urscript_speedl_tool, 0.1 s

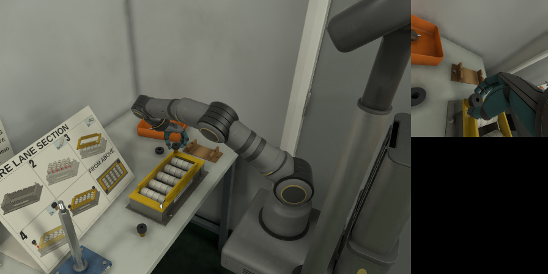R -89 731 973, 0 100 0, 93 0 37, 30, tips 11 18 105, 19 61 106, 4 60 105. Base. Camera 1582, 2 58 82, 100 -3 0

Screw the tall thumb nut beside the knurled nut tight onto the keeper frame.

speedl(in_tool([0.000, 0.000, 0.000, 0.01, 0.00, -1.93]), a=5)
rq_move(141)
set_thumb([0.000, 0.000, 0.000])
set_index([0.000, 0.000, 0.000])
set_middle([0.000, 0.000, 0.000])
set_base([0.000, 0.000, 0.00])
